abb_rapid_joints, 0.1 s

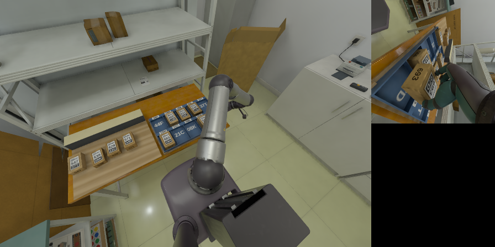R joints 41 73 -38 72 -102 -95 -23, 428 -380 874, 61 1 -79, -1 100 0, 52, tips 16 3 125, 15 95 127, 6 45 62, -10 43 56, -22 42 51. Torso joints 745. Base. Camera 4 117 1618, 49 -26 -83, -47 -88 0
MoveAbsJ [41.0,72.7,-38.4,72.0,-101.7,-95.0,-22.7], vmax, fine, tool0;
g_MoveTo 52.3;
Set_thumb [15.5,2.5,124.7];
Set_index [15.0,94.7,126.9];
Set_middle [6.5,44.9,62.4];
Set_ring [-10.2,43.1,55.8];
Set_little [-22.0,41.9,51.0];
Set_torso [744.7];
Set_base [0.0,0.0,0.0];

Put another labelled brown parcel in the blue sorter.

MoveAbsJ [43.7,77.0,-37.7,66.9,-100.9,-94.6,-22.6], vmax, fine, tool0;
g_MoveTo 37.0;
Set_thumb [15.3,17.4,124.7];
Set_index [15.1,80.9,128.7];
Set_middle [6.5,45.0,62.3];
Set_ring [-10.3,43.4,55.5];
Set_little [-21.2,41.0,50.9];
